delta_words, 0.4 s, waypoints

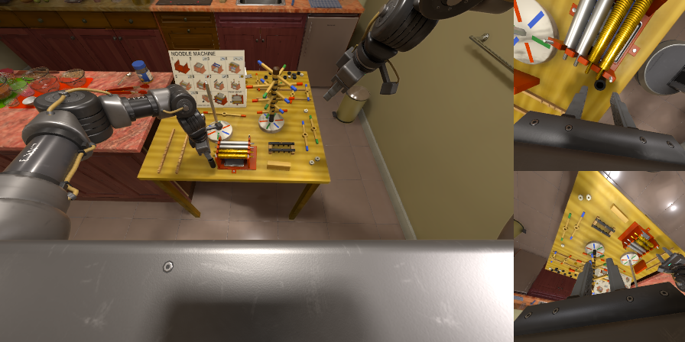R 222 322 451, -18 92 35, -71 12 -70, 26. L -221 628 460, 1 99 11, 28 10 -96, 42. Base. Head 0 60. Camera 753, 0 87 50, 100 0 0

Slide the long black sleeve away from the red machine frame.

R right 0 L left 5 down 53 away 2 tipnear 6 ccw 3 B500500500 E500500
